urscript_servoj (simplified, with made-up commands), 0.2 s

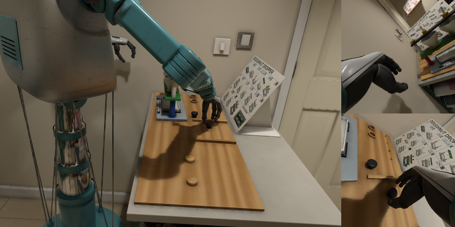R joints 21 55 -48 91 28 -40 44, 454 -360 51, 0 0 -100, 100 0 0, 48, tips 15 15 124, 21 79 125, 4 78 125. L joints 4 43 -25 126 20 -45 23, 438 181 213, 38 -17 -91, -82 39 -42, 39, tips 15 -20 125, 21 -73 126, 4 -74 125. Torso joints 488. Base. Camera -442 -932 532, 68 61 -41, 69 -72 7
right: servoj([0.3681, 0.9562, -0.8304, 1.5934, 0.4917, -0.7015, 0.7615])
right: rq_move(126)
right: set_thumb([0.015, 0.015, 0.124])
right: set_index([0.021, 0.079, 0.125])
right: set_middle([0.004, 0.078, 0.125])
left: servoj([0.0744, 0.7585, -0.4292, 2.2007, 0.3520, -0.7786, 0.4078])
left: rq_move(152)
left: set_thumb([0.015, -0.020, 0.125])
left: set_index([0.021, -0.073, 0.126])
left: set_middle([0.004, -0.074, 0.125])
set_torso([0.488])
set_base([0.000, 0.000, 0.0000])

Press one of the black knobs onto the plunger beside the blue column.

right: servoj([0.3609, 0.9286, -0.8361, 1.5461, 0.4746, -0.6686, 0.7525])
right: rq_move(125)
right: set_thumb([0.015, 0.014, 0.124])
left: rq_move(151)
left: set_index([0.021, -0.074, 0.125])
set_base([0.000, 0.000, 0.0001])
